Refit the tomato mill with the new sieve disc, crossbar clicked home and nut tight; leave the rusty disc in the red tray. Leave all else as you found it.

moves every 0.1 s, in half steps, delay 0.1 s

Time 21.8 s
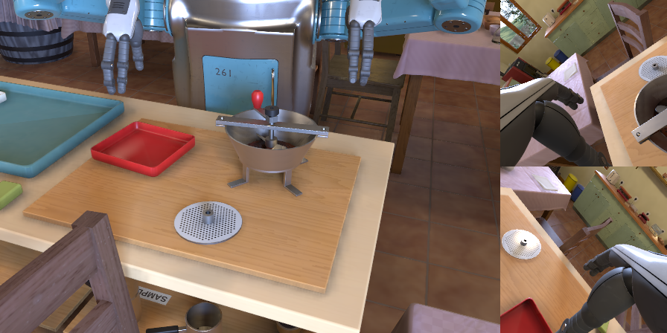C532 R449580455500600500487500401096t515488623i521606624m504606625e391556511 L550570447500600500513500599096t515512623i521394624m504394625e613555497

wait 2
R500502500 L500502500
Re499494504 Le500496503
hold
R500500500e500490507 L500500500e504486508
Re500488507 Le505484511
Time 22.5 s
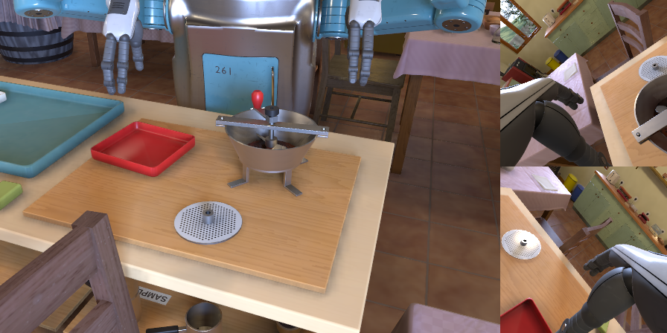C532 R449580455500600500487500401096t515488623i521606624m504606625e391555512 L550571447500600500513500599096t515512623i521394624m504394625e614554498

Re499484509 Le506480512
Re499486509 L500504500e505484511
Re499482512 Le505480511
Re499480512 Le505478514
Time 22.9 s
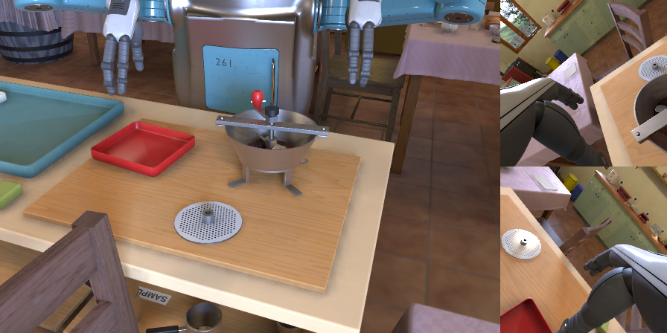C532 R449580454500600500487500401096t515488623i521606624m504606625e391551514 L550571447500600500513500599096t515512623i521394624m504394625e615550500

Re499482512 Le506478512
Re499480512 Le505478514
Re501476513 Le503474512
Re501476513 Le503474512
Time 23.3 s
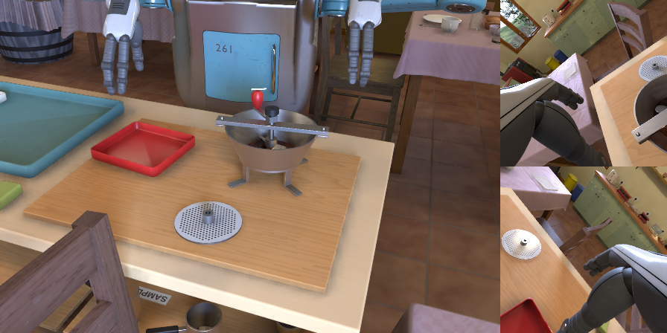C532 R449580455500600500487500401096t515488623i521606624m504606625e391548516 L550571447500600500513500599096t515512623i521394624m504394625e615546502

R500502500e501474513 Le505470514
Re502478511 Le503472512
Re502476511 Le502474511
Re502474511 Le502472511
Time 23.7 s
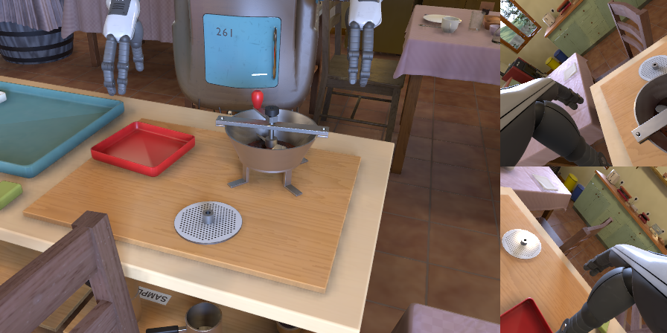C532 R449580455500600500487500401096t515488623i521606624m504606625e391541519 L550571447500600500513500599096t515512623i521394624m504394625e616539505

Re503476510 Le502472511
Re503476510 Le500472510
Re503474510 Le500470510
Re503476510 Le501472508
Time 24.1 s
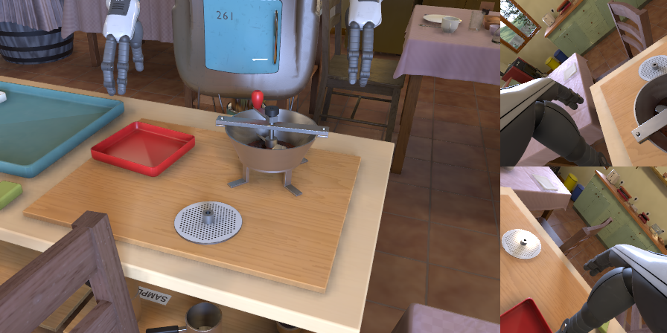C532 R449580455500600500487500401096t515488623i521606624m504606625e392536521 L550571447500600500513500599096t515512623i521394624m504394625e616532508

Re504476508 L500500500e500474507
R500498500e504476508 L500498500e500472507
Re504476508 Le500472507
Re504478508 Le498476506
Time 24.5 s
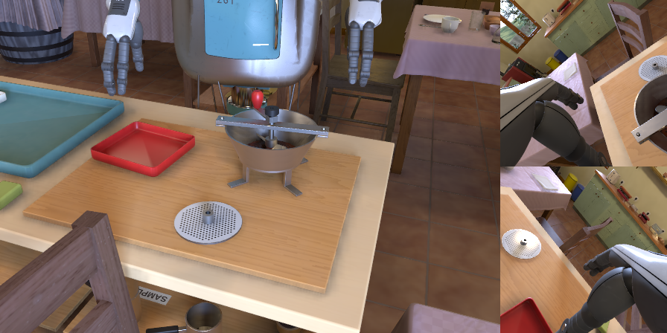C532 R450580455500600500487500401096t515488623i521606624m504606625e393531523 L550571447500600500513500599096t515512623i521394624m504394625e616526509

hold
Re502488504 Le500486503
L500500500
R500494500e500490503 Le500488503
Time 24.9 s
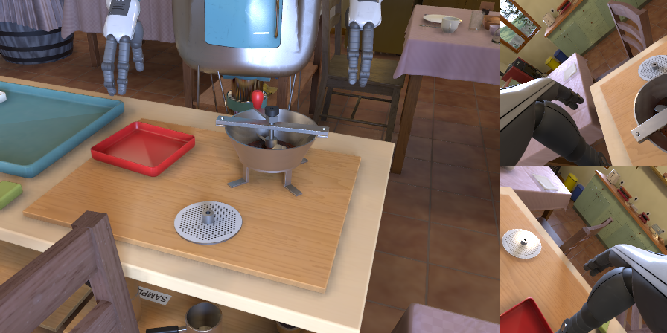C532 R449580455500600500487500401096t515488623i521606624m504606625e393528523 L550571447500600500513500599096t515512623i521394624m504394625e616523510

Re502494501 L502498501
hold
hold
hold
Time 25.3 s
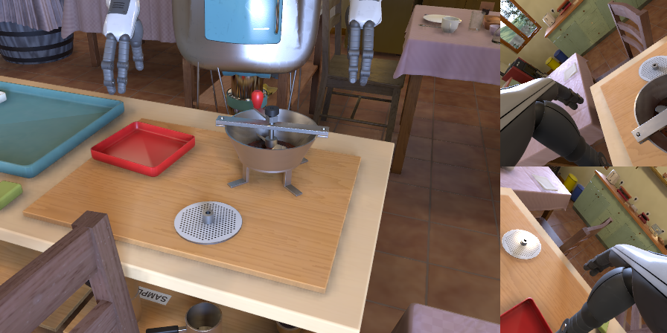C532 R449580455500600500487500401096t515488623i521606624m504606625e393527524 L550571447500600500513500599096t515512623i521394624m504394625e616522510

hold
B500501501
B503509509
B507523523
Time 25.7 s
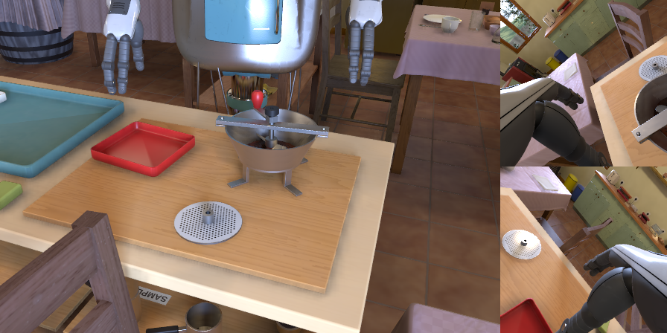C532 R451580454500600500488500401096t515488623i521606624m504606625e395527522 L552570447500600500512500599096t515512623i521394624m504394625e618522511

B510537536
B511545544
B511545544
B509537536
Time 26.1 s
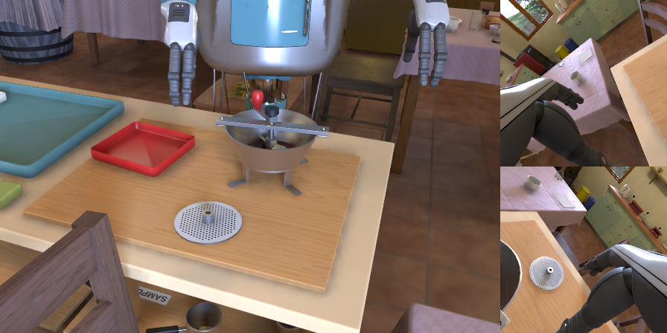C532 R487580441500600500501500400096t515488623i521606624m504606625e421527502 L587571447500600500500500600096t515512623i521394624m504394625e644522519

B506523522
hold
hold
hold
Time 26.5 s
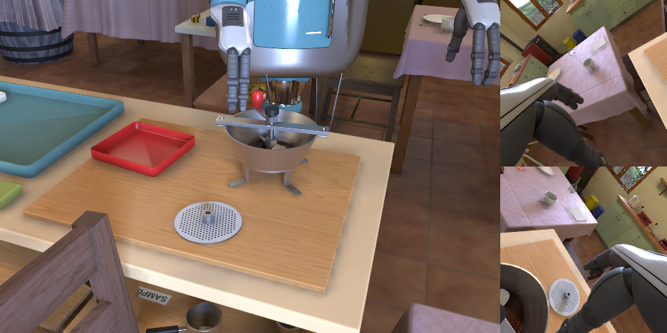C532 R498580439500600500504500400096t515488623i521606624m504606625e431527497 L598570448500600500496500600096t515512623i521394624m504394625e652522522

L500500500
hold
hold
hold
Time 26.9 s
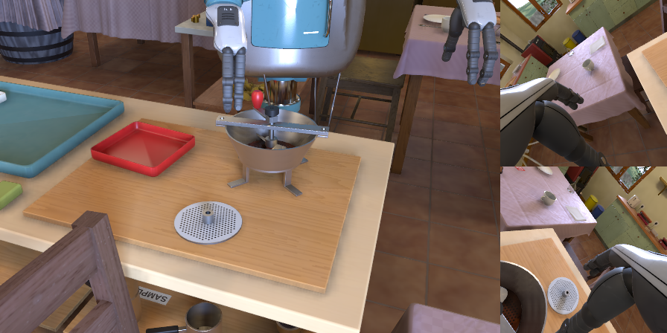C532 R497580439500600500504500400096t515488623i521606624m504606625e430527497 L597571448500600500496500600096t515512623i521394624m504394625e652522522

hold
hold
R499502502498494499500t500501501i500499501m500498500 L492502501500506500500t500499500i500501500m500502500
R496504502498486499500t500507501i500493501m500493500 L479504502500512500500t500493501i500507501m500507500
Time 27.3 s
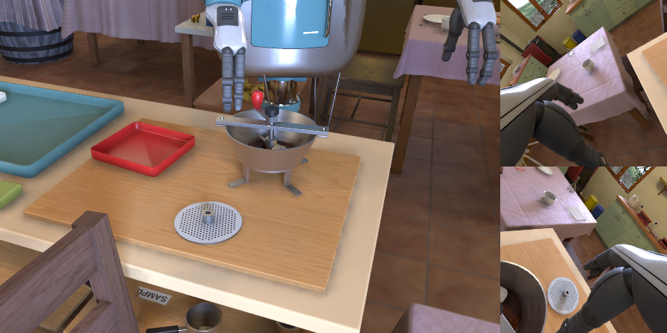C532 R497580439500600500506500400096t515488623i521605624m504606625e430527497 L597571448500600500497500600096t515512623i521395624m504394625e652522522

R491506506497478498500t500511501i500488501m500488500 L459506502499520502500t500489501i500512501m500512500
R491508509496470495500t500508501i500493501m500488500 L443510503496526502500t500485501i500514501m500512500
R489512509496464495500t500506500i500495500m500495500 L431514507496532502500t500487500i500512500m500512500
R486514509496462495500t500501500i500500499m500501500 L425514508499532502500t500488500i500511500m500512500
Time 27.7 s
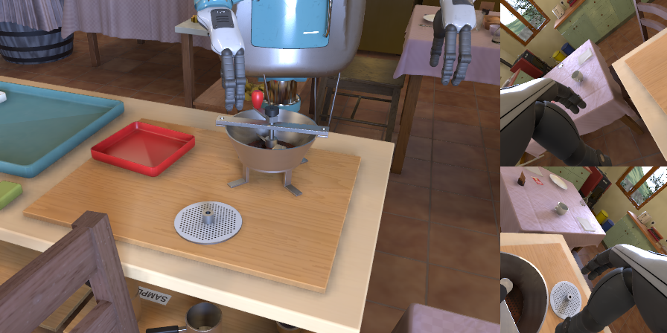C532 R495581440503600497526497404081t515499624i521595626m504594625e424529502 L586573449499600498516502599073t515497624i521410626m504408625e649524518

R487514511496464495500t500515501i500491501m500497500 L424514506499532502500t500487500i500511500m500512500
R487514511496464495500t500503500i500499500m500497500 L424514506498532503500t500488500i500511500m500512500e474502471
R487514511496464495500t500513501i500491501m500495500 L425514508498532503500t500494500i500503500m500501500
R487512511495464494500t500496499i500501499m500499500e475496524 L425512508497532500500t501477496i500514498m500507499
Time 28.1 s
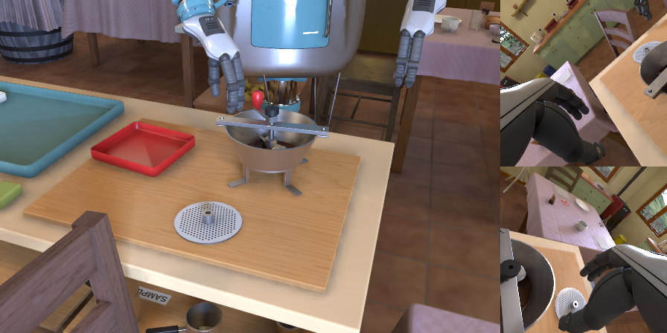C532 R493584442508600496551493414069t515507625i521590626m504591625e417531507 L570576451497600497538503592047t515484624i521422626m504421625e644525512

R486512509494464495500e480496520 L424514506497532500500t500499500i500503500m500504500
R486512509495464496500t500493499 L425514505498532503500t501489498i500510498m500507499
R487514511496462495500i500502500 L425516505498532503500t499509501i500496500m500501500
R487514508496462495500 L425514505498532503500
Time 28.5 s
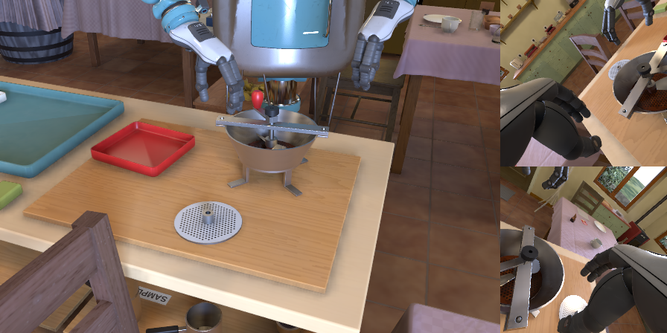C532 R490587445513599495571487431073t515503624i521591625m504591625e414531511 L553579452496600496559505581031t516474623i521430624m504426625e636527505

R487514508494462495500 L424514506498532503500
R486514509494464495500 L424514506496532502500i500498501
R487512511495464496500 L424514506497532500500
R487512511495462496500 L424514506499532502500e446506473
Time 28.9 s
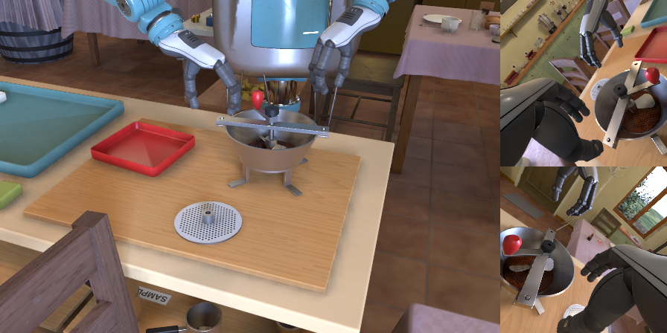C532 R487590446517598495586483453074t515502624i521591625m504591625e413535513 L537582453494600496576507564042t515482624i521425625m504425625e625530499

R489514509496462495500 L424514506498532503500e446504476
R489514509496462495500 L426514506498530503500
R489512509494464495500 L431514507498530503500
R490510507494466495500 L436510506496530502500
